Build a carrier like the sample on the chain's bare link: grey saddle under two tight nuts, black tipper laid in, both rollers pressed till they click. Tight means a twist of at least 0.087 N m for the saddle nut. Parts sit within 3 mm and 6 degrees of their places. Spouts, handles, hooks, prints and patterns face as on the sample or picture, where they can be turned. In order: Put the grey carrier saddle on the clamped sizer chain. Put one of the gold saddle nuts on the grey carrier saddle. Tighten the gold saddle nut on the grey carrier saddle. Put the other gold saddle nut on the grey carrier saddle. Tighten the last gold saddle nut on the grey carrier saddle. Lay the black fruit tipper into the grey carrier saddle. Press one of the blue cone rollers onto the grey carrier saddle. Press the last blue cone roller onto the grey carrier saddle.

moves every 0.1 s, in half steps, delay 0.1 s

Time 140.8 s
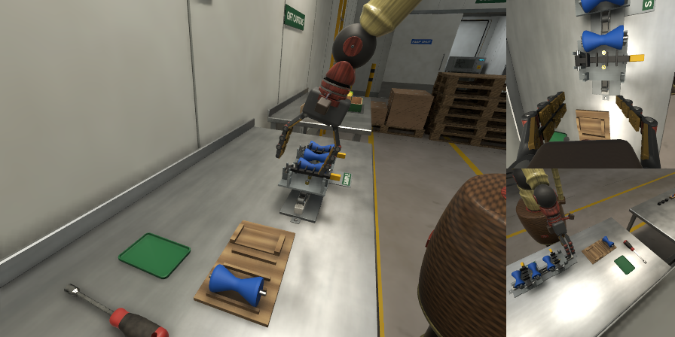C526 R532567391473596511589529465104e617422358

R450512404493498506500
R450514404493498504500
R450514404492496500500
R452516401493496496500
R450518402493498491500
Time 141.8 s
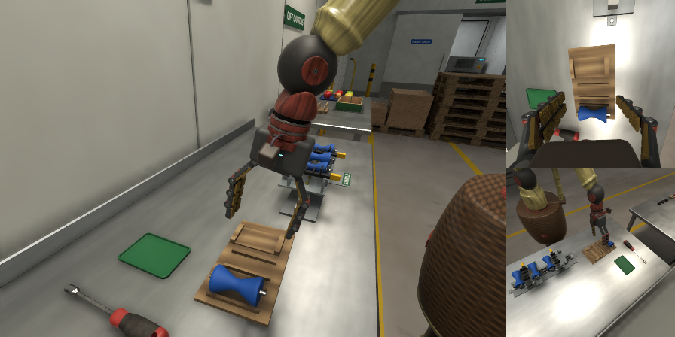C526 R505577341483598503593517466104e592433342

R468520430499498480500
R477518448498498486500
R490516472498500492500
R497512490497500497500
R502506499
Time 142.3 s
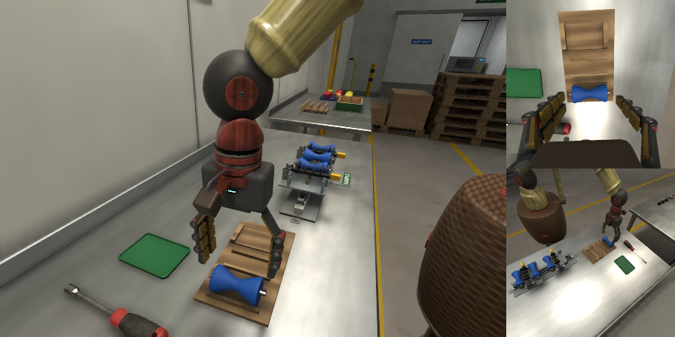C526 R497583324501600502595500467104e577444334

R502502501
hold
hold
hold
hold
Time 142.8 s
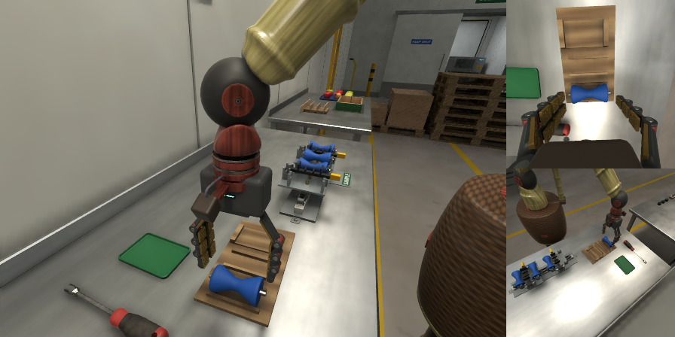C526 R497584324501600501595499468104e576445334

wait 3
R502500501501500502500
R501506502
R501516502
R500522500501500502500
R500520500
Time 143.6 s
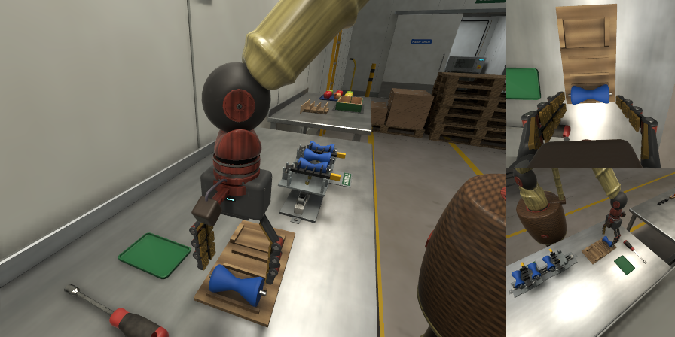C526 R497587324500600501595500468104e575446334

R502510499
hold
hold
hold
R502498499500500500474
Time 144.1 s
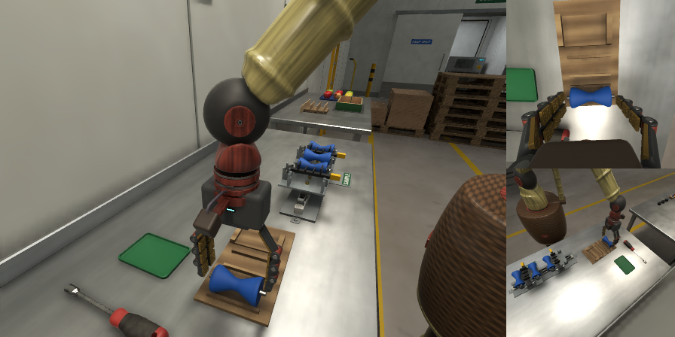C526 R497590324500600501595501468104e574448334

hold
hold
hold
hold
hold
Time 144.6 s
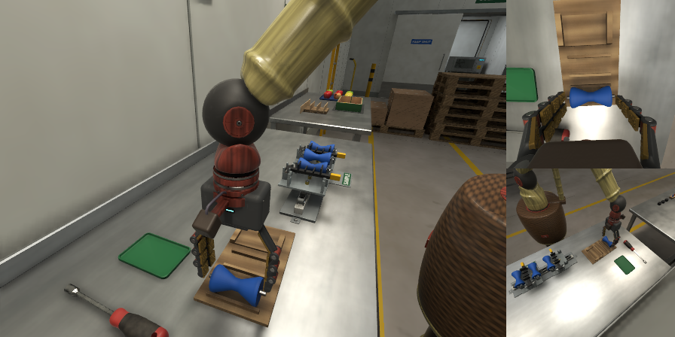C526 R496590324500600501595501468100e574448334

hold
hold
hold
hold
hold
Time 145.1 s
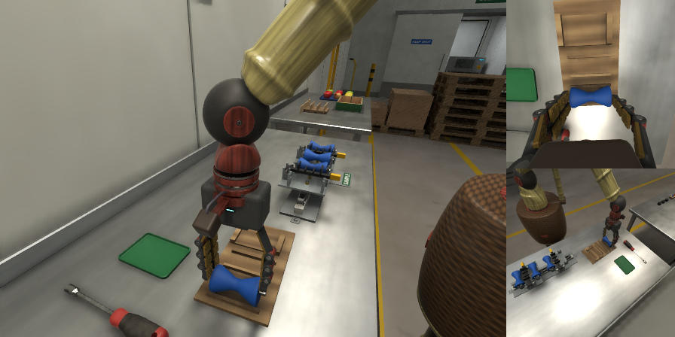C526 R497590324500600501595501468086e574448334

hold
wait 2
R504484501
R505470505501500502500
R514456519500500508500
R525450539500500516500
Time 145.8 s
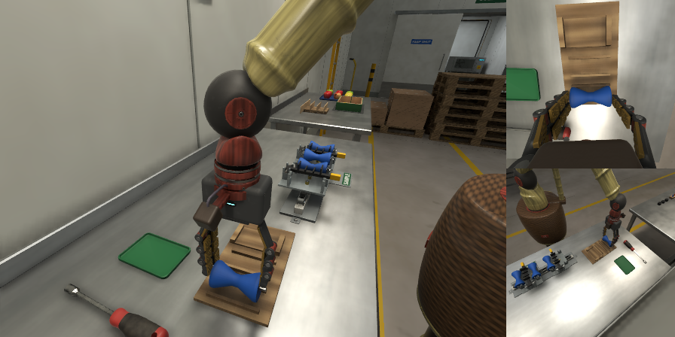C526 R497587325499600501595502468086e575446334

R538450562501502527500
R547456578502502531500
R551460587502502529500
R552462591503502524500
R552466591505504519500
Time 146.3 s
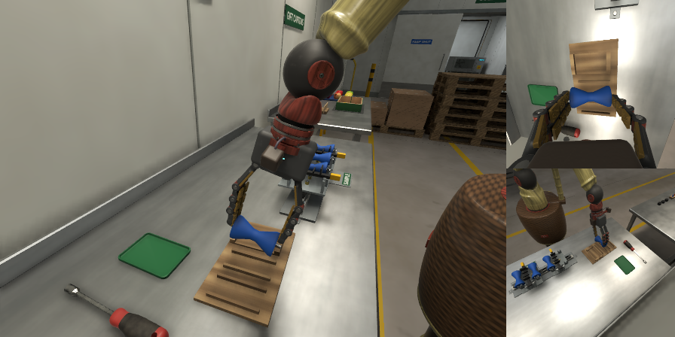C526 R506577341477597501592523467086e595432343

R552468591506504513500
R555468593507504504500
R555470595
R555472595505504495500
R557474594503504489500
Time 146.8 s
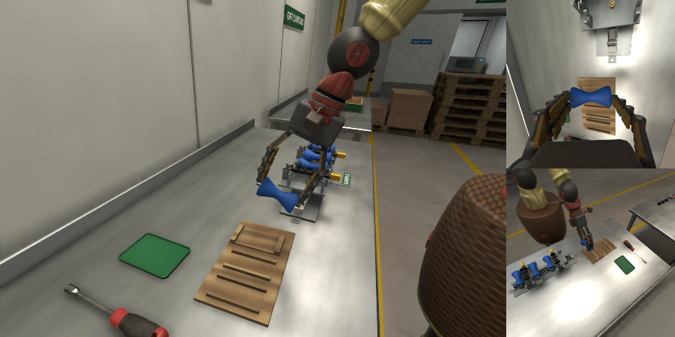C526 R521568368467594506588533465086e612424351

R559478594501504481500
R557480594499502475500
R554482591496502470500
R550486584493502467500
R542494567494502471500
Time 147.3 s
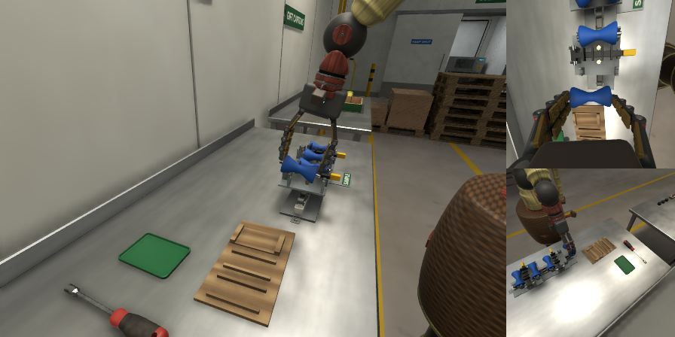C526 R535563393485599504592515463086e616421359

R532502549496502478500
R520508528498502486500
R509510510
R502506501
R502502499
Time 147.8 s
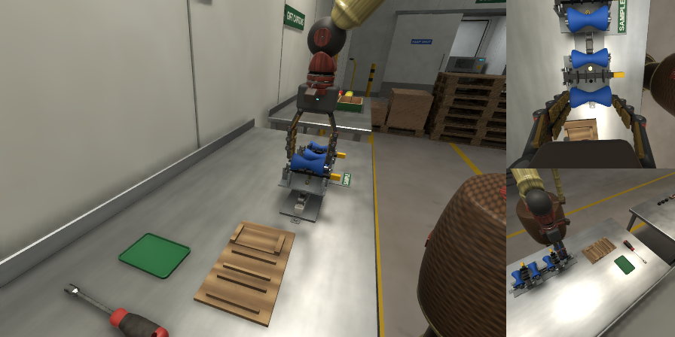C526 R541566402500600501592501461086e611424366

hold
hold
hold
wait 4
R504504499498500501500
R505512496
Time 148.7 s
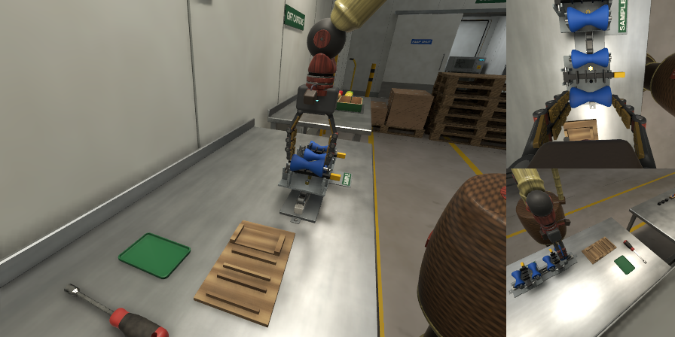C526 R540566402500600501592501461086e610424366

R505516496
R504514499
R504508499
hold
hold
